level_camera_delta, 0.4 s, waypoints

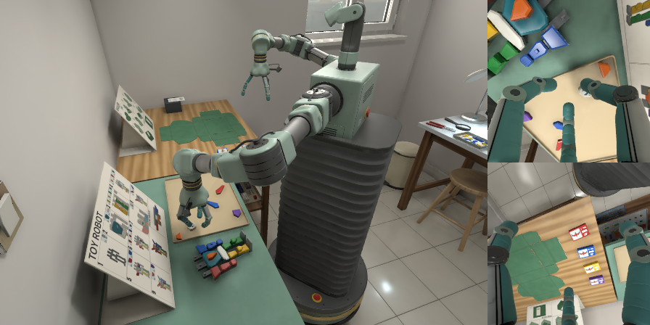R 73 438 1330, 0 100 0, -55 0 -83, 142, tips 0 -82 147, 71 41 147, -71 41 147. L -166 669 689, 0 100 0, -91 0 -42, 39, tips 0 27 147, 24 -14 146, -23 -14 146. Base. Camera 748, -1 54 84, 100 1 0

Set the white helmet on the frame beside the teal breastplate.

R500500500 L465528541500516501500t500500500i501500500m499500500 B500500500
